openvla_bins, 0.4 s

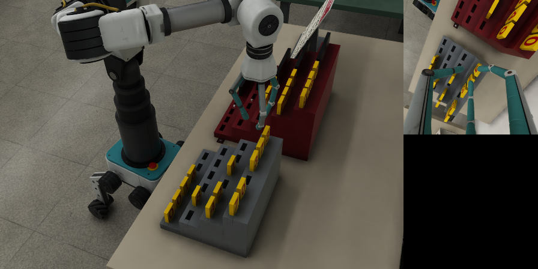R 142 -42 1123, 6 71 70, 92 24 -31, 40, tips 0 -27 199, 23 13 200, -23 13 199. Base. Camera 1772, -5 -72 -70

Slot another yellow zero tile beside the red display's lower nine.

110 172 74 128 129 129 58 128 128 128 128 128 128 128 128 128 128 128 128
